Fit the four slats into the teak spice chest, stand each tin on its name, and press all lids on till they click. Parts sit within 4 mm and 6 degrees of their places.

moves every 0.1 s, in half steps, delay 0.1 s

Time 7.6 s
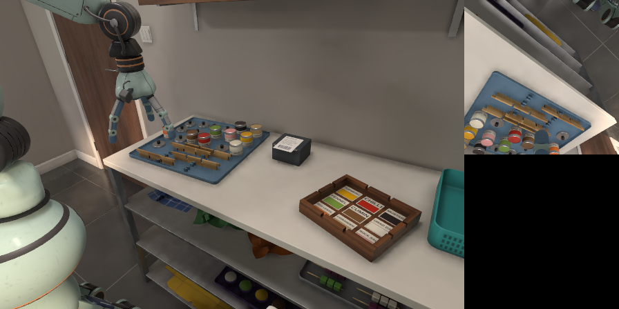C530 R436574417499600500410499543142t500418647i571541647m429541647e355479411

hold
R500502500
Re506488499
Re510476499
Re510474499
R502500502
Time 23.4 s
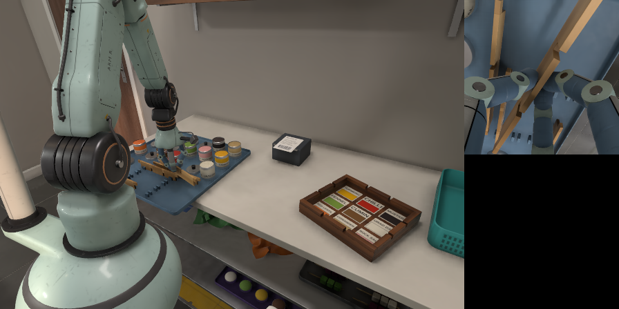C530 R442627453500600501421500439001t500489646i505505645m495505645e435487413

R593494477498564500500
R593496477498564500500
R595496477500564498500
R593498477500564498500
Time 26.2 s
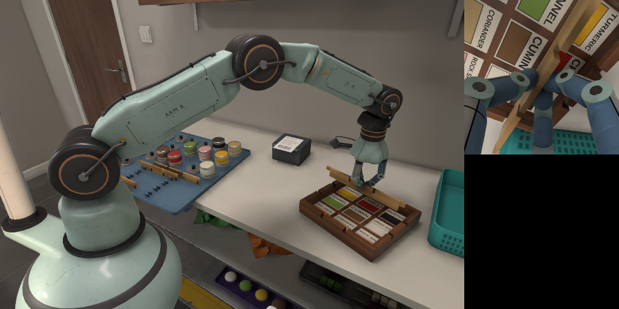C530 R583628419499600500582501557001t500489646i505505645m495505645e505534397

Rt500520488i478486482m521486482
hold
R500498500
R500502500
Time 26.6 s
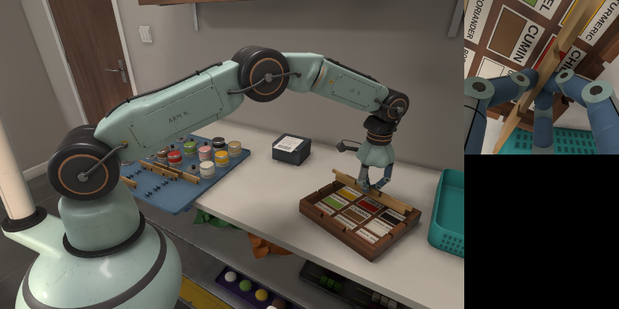C530 R586630418500600500582500557001t500489646i505505645m495505645e507538397

R500516498496504502500
R498530498494506503500
R498528500496504504500
R500516500
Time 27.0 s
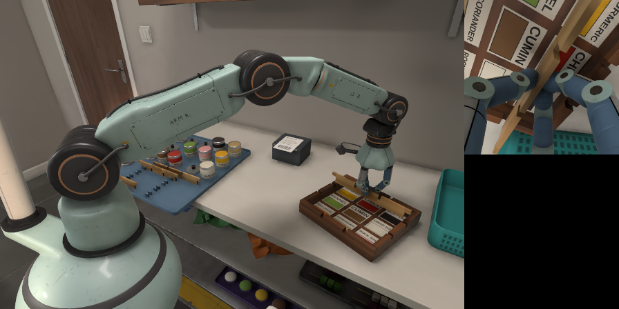C530 R586633418499600498584502555001t500489646i505505645m495505645e508541397

R500514500
R500516500
R500510500
hold
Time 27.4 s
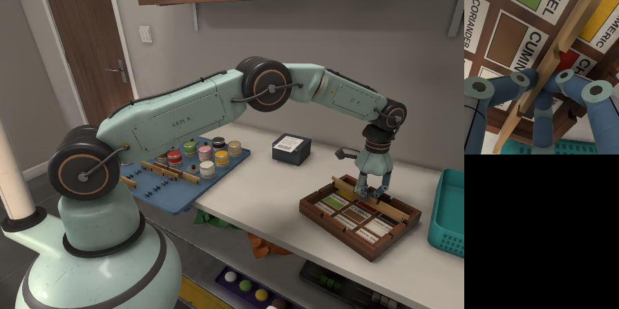C530 R586637418498600497584503554001t500489646i505505645m495505645e509544398

hold
R500510500
R500518500502500502500
R498514500
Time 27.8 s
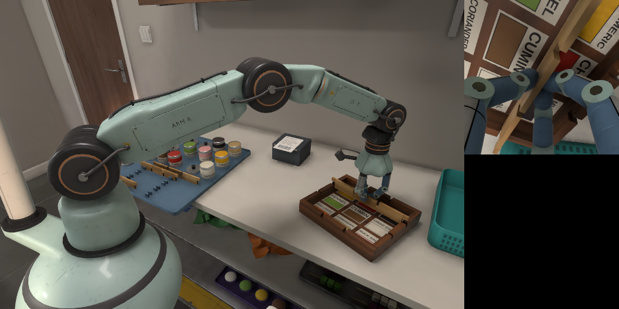C530 R586638418498600497584503554001t500489646i505505645m495505645e509544398

R496508498
hold
hold
R504502502
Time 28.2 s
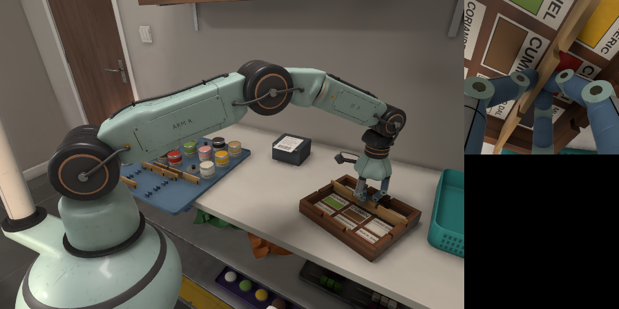C530 R585640417497600498584504554001t500489646i505505645m495505645e509545397

R506502505
R504502502
R502502500
R500504500
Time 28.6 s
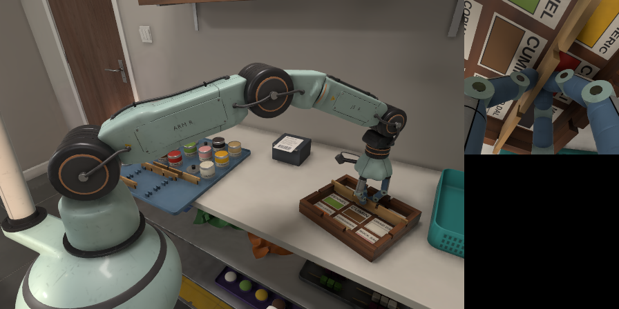C530 R586640418497600498584504554001t500489646i505505645m495505645e510547397

R498504498
hold
hold
R500500500
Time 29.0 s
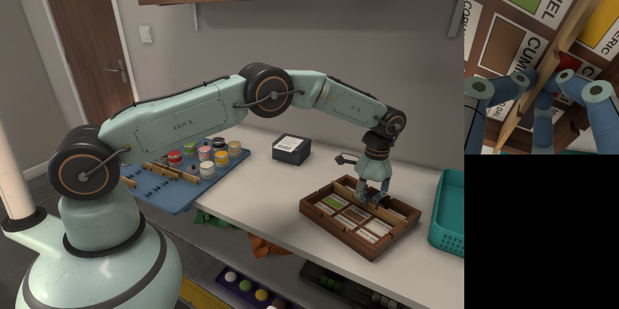C530 R586641418497600498584504554001t500489646i505505645m495505645e509547397

hold
R500502500
R500506500
R500510502500498500500t500515492i483489488m517489488
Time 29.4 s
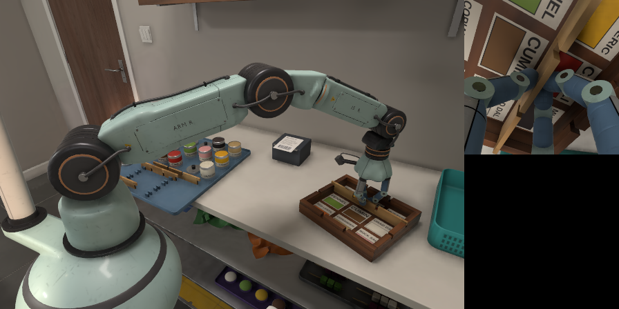C530 R586641418497600498584504554001t500489646i505505645m495505645e510547397

R500508502t500505497i494496496m506496496
R500506500t500499500i501500500m499500500
Rt500497500i503502500m497502500
Rt500496500i504502500m496502500
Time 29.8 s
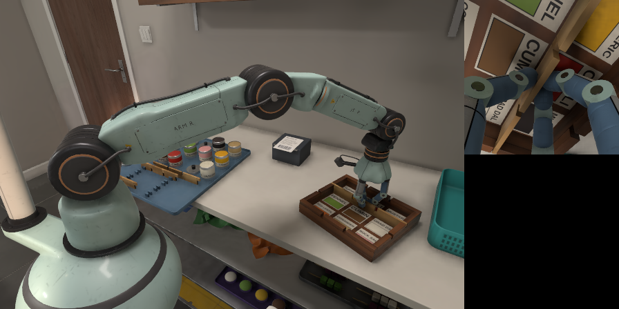C530 R586643418497600498583504555003t500487646i506505646m494506645e510548398

Rt500494499i507503500m493503500
Rt500495500i507503501m493502501
Rt500499500
R498482500
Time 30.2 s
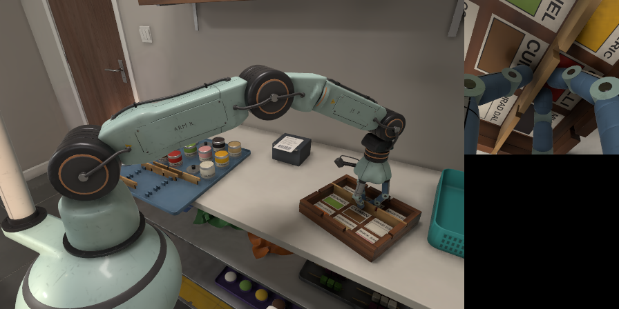C530 R586643418497600498583504555016t500481646i512508646m488508646e510548397

R498452502
R479438508i498498499m502498499
R448444519500498502500i500499500m499500500
R423460531500496502500
